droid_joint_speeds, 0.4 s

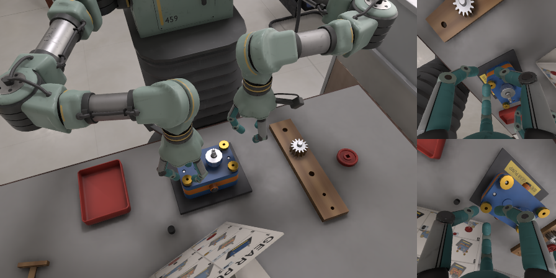R joints 88 31 -88 104 -129 112 121, 484 -124 127, 1 0 -100, -9 100 0, 33, tips 0 -25 147, 21 13 146, -21 12 147. L joints 87 24 -83 111 -131 119 46, 437 62 149, 0 0 -100, 100 0 0, 34, tips 0 25 146, 22 -13 147, -21 -12 147. Torso joints 326. Base. Camera 864 -162 763, -57 15 -80, 31 95 -5

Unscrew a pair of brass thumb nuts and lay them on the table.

[0.00, 0.00, 0.00, 0.00, 0.00, 0.00, 0.00, 0.76, 0.000, 0.000, 0.000, 0.000, 0.000, 0.000, 0.000, 0.000, 0.000, -0.04, -0.31, -0.08, -0.09, 0.00, -0.10, -0.12, 0.77, 0.000, 0.000, 0.000, 0.000, 0.000, 0.000, 0.000, 0.000, 0.000, 0.000, 0.000, 0.000, 0.000]
